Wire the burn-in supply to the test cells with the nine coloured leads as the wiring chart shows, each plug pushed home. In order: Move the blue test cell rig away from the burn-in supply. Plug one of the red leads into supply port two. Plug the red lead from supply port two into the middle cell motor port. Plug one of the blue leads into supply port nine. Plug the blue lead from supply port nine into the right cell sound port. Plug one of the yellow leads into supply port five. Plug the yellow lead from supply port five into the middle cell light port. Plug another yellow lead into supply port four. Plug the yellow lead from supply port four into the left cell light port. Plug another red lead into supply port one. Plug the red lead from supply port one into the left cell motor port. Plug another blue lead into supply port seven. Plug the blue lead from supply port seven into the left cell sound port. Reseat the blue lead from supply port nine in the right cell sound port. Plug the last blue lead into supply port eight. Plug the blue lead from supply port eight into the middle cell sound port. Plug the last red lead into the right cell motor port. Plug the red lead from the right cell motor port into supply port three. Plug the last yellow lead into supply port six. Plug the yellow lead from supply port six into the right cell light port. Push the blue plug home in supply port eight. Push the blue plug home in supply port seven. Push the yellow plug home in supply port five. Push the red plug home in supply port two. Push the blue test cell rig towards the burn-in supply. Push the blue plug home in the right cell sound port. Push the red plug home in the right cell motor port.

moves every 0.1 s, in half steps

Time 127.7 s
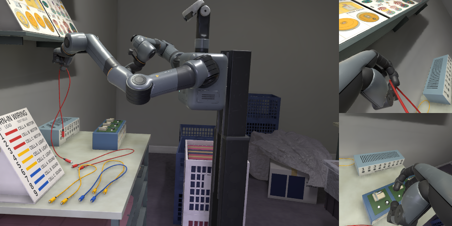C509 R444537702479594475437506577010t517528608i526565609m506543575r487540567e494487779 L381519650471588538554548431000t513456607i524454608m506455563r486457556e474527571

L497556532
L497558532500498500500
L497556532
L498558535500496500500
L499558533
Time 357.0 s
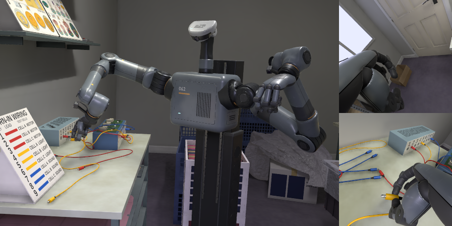C509 R401594635470593479460508591000t517533607i525554609m506545563r486543557e426508698 L576537518486598486568519570010t518472607i526435609m506456575r487460567e637567579

R506498473500494500500 L494500498500502500500 B500500485
R508500471500494500500 L494500498 B500500483
R504500469500494500500 L493500500 B500500482
R505500467498494499500 L493498500500502500500 B500500480
R508500464498492499500 L493498500 B500500480
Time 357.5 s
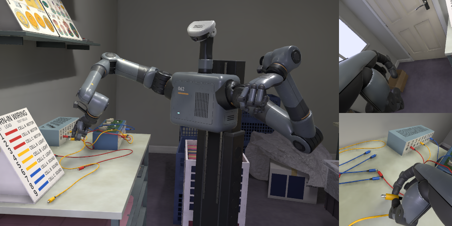C509 R401594637470593479461508592000t517533607i525554609m506545563r486543557e426508699 L564537517485598488574519564010t518472607i526435609m506456575r487460567e631566573

R507498461500492500500 L496500499 B500500478
R509498458500492500500 L496500499 B500500478
R509500455500492500500 L496500499 B500500477
R509500455500490500500 B500500477
R509500455500490500500 L497500501500502500500 B500500476
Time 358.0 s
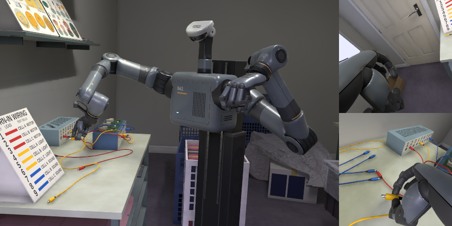C509 R401594638470593480461508592000t517533607i525554609m506545563r486543557e427509700 L550537516484598489579519558010t518472607i526435609m506456575r487460567e623566566

R508500452500490500500 B500500476
R509500451500490500500 B500500476
R509500451499490502500 B500500476
R509498451499490502500 L500500500 B500500476
R509498451498490499500 B500500476
